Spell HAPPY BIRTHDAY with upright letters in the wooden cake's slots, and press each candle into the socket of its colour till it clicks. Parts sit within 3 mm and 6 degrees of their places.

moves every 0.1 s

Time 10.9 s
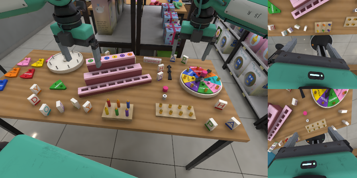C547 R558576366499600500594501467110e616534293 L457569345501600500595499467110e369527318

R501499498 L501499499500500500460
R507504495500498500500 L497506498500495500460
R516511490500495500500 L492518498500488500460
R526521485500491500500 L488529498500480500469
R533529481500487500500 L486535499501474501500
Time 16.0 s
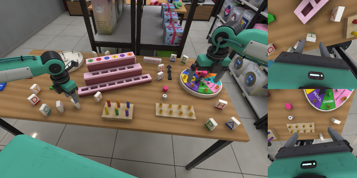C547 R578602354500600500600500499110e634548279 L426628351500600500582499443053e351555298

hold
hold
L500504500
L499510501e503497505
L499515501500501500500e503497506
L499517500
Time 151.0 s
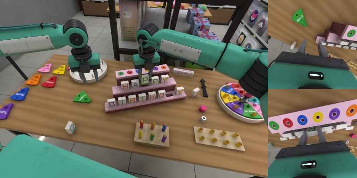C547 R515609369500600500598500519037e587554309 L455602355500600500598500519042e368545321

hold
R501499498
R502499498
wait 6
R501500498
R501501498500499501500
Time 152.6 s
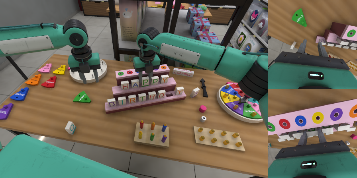C547 R516613368500600500598500519037e588556309 L455602355500600500598500519042e368545321

R501507498
hold
hold
hold
R501499499500500500500
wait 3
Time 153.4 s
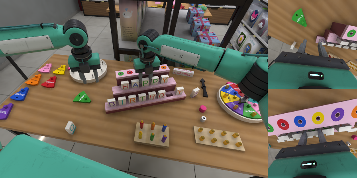C547 R516614368500600500598500519037e588557309 L455602355500600500598500519042e368545321

R500499499500500500510
R500499499500500500505
hold
hold
hold
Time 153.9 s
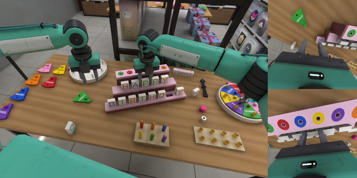C547 R516614368500600500598500519042e588557309 L455602355500600500598500519042e368545321

R501490498
R502480498
R508477494501501500500
R518482488500503500500
R532487480500508500500
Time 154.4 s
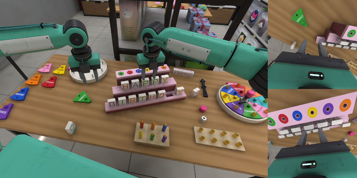C547 R521606365500600500599500516042e593553308 L455602355500600500598500519042e368545321

R542493474500512500500
R547497470500514500500
R548499469499514500500
R547500469499514500500
R548501469500515500500
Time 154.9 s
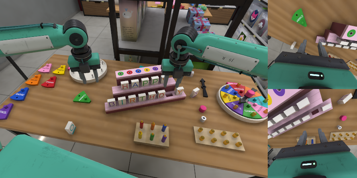C547 R545605349500600501599500490042e618552295 L455602355500600500598500519042e368545321

R548502469500515500500
R548503469499514500500
R548504469499514500500
R548504469499515500500
R548504469500515500500e534500456
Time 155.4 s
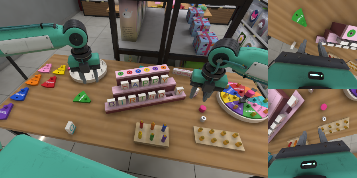C547 R568607334500600500594500466042e639554274 L454602355500600500598500519042e368545321

R548504469500514500500
R548505469499514500500
R547505470499514500500
R547506470500515500500
R547506470500515499500
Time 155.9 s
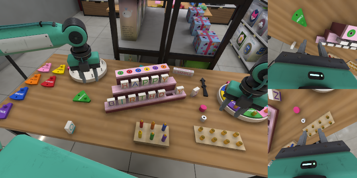C547 R596609316500600501579501439042e654554246 L454601355500600500598500519042e368544321

R546507470500514499500e515500451
R547507470500514500500
R547507470500514500500
R547508470499514500500
R546508471499514500500
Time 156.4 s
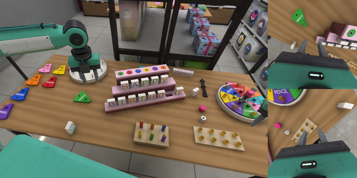C547 R621615300500600500561500420042e659557218 L454602355500600500598500519042e368545322

R546509470500515500500
R546510470500515499500
R546511471500514499500
R543513472500513500500
R541514473500512500500
